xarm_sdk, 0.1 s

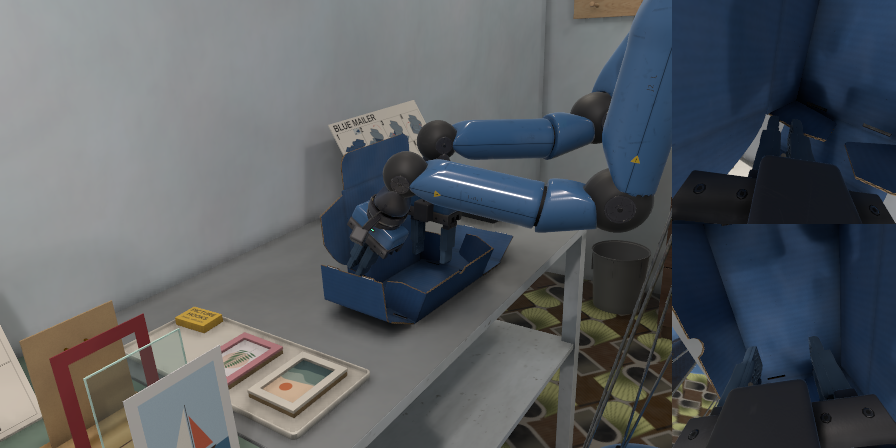R 473 164 78, 8 -1 -100, 99 -14 8, 55. L 555 301 88, 52 -8 -85, -84 12 -53, 13. Base. Camera -24 1159 535, 56 -76 -33, -82 -57 -8
right.set_servo_cartesian([472.9, 164.0, 78.2, 175.5, -0.3, 81.9])
right.set_gripper_position(498)
left.set_servo_cartesian([555.2, 300.9, 88.5, -148.2, -0.2, -98.5])
left.set_gripper_position(113)
base.move(0.0, 0.0, 0.0)

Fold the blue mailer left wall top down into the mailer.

right.set_servo_cartesian([461.9, 126.4, 107.9, 174.9, 0.0, 81.4])
left.set_servo_cartesian([556.0, 300.9, 84.1, -148.5, -0.1, -98.5])
left.set_gripper_position(118)
base.move(-0.1, -0.3, 0.0)
